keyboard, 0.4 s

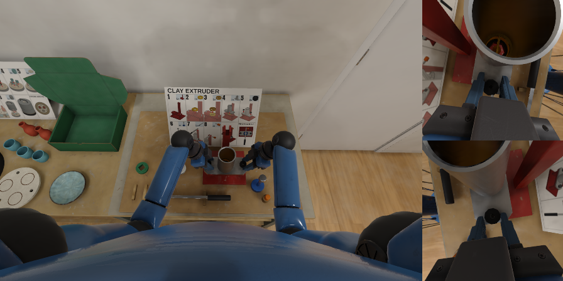R 151 815 328, -42 91 0, 1 0 100, 32. L -5 814 331, 42 91 0, 0 0 -100, 32. Base. Camera 940, 0 88 48, 100 0 0

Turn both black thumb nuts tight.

R> a14 w9 x1 L> a13 r1 w8 x1 B -1 -1 -0.1
